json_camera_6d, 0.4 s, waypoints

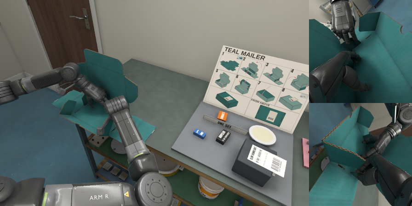R -158 61 853, 30 40 86, -77 -43 47, 0, tips 12 39 124, 24 50 124, 1 52 124, -10 43 56, -22 42 51. L -272 26 926, 4 67 74, -94 -23 25, 83, tips 13 3 124, 24 -98 124, 6 -91 125, -10 -40 62, -21 -39 56. Base. Camera 1441, 3 -76 -65
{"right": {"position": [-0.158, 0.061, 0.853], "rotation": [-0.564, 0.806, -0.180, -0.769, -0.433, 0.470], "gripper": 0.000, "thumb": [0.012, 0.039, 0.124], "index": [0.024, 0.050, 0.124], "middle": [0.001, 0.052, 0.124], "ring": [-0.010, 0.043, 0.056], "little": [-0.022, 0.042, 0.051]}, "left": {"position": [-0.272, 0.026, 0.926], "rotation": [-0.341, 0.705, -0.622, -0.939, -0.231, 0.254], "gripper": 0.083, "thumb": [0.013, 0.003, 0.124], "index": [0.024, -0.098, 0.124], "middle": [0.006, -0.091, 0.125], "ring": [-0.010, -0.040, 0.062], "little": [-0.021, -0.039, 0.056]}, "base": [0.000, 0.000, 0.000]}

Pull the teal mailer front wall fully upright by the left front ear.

{"right": {"position": [-0.156, 0.067, 0.860], "rotation": [-0.570, 0.798, -0.196, -0.766, -0.430, 0.478], "gripper": 0.000, "thumb": [0.023, 0.069, 0.109], "index": [0.019, 0.037, 0.117], "middle": [0.005, 0.038, 0.117], "ring": [-0.010, 0.043, 0.056], "little": [-0.021, 0.041, 0.051]}, "left": {"position": [-0.277, -0.016, 0.893], "rotation": [-0.340, 0.701, -0.627, -0.940, -0.240, 0.241], "gripper": 0.017, "thumb": [0.017, -0.042, 0.118], "index": [0.022, -0.067, 0.124], "middle": [0.006, -0.067, 0.122], "ring": [-0.010, -0.041, 0.058], "little": [-0.020, -0.041, 0.053]}, "base": [0.000, 0.000, 0.000]}
